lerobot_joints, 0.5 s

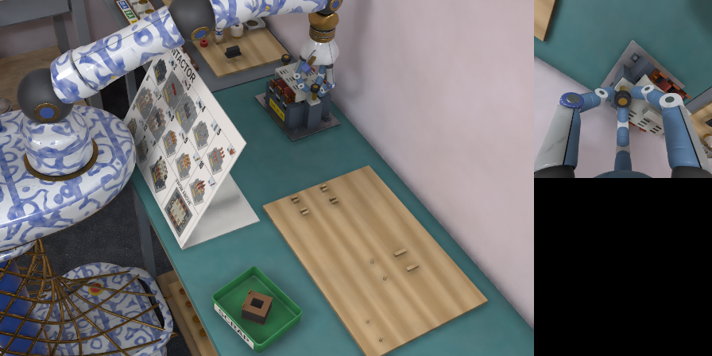R joints 13 60 23 46 -21 77 -94, 686 -50 987, 0 -1 -100, -14 99 -1, 29, tips 0 -23 146, 19 11 147, -20 11 147. Torso joints 576. Base. Camera -57 -1099 2006, 35 59 -73, 88 -47 4
{"j1.pos": 13.2, "j2.pos": 59.5, "j3.pos": 23.0, "j4.pos": 46.4, "j5.pos": -20.6, "j6.pos": 77.0, "j7.pos": -94.4, "grip.pos": 20, "thumb_x.pos": 0.0, "thumb_y.pos": -22.5, "thumb_z.pos": 146.4, "index_x.pos": 19.1, "index_y.pos": 11.0, "index_z.pos": 146.6, "middle_x.pos": -19.6, "middle_y.pos": 11.3, "middle_z.pos": 147.1, "t1.pos": 576.3, "forward.pos": 0.0, "left.pos": 0.0, "turn_left.pos": 0.0}

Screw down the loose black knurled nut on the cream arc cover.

{"j1.pos": 16.5, "j2.pos": 60.5, "j3.pos": 31.7, "j4.pos": 47.3, "j5.pos": -28.1, "j6.pos": 77.7, "j7.pos": -147.2, "grip.pos": 20, "thumb_x.pos": 0.0, "thumb_y.pos": -22.6, "thumb_z.pos": 146.3, "index_x.pos": 18.6, "index_y.pos": 11.0, "index_z.pos": 146.6, "middle_x.pos": -19.7, "middle_y.pos": 11.3, "middle_z.pos": 147.1, "t1.pos": 576.3, "forward.pos": 0.0, "left.pos": 0.0, "turn_left.pos": 0.0}
